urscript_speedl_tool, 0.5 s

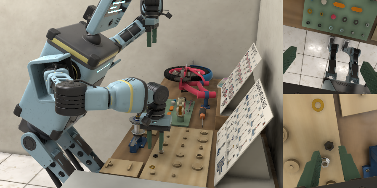R 48 571 1101, 0 100 0, -98 0 21, 31. L 51 273 1642, 0 100 0, -25 0 -97, 110. Base. Camera 627, 0 32 95, 100 1 0

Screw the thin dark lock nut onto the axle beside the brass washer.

speedl(in_tool([0.001, -0.002, 0.042, 0.01, -0.01, 0.00]), a=5) # right
rq_move(195) # right
speedl(in_tool([0.000, 0.000, 0.000, 0.00, 0.00, 0.00]), a=5) # left
rq_move(0) # left
set_base([0.000, 0.000, 0.000])
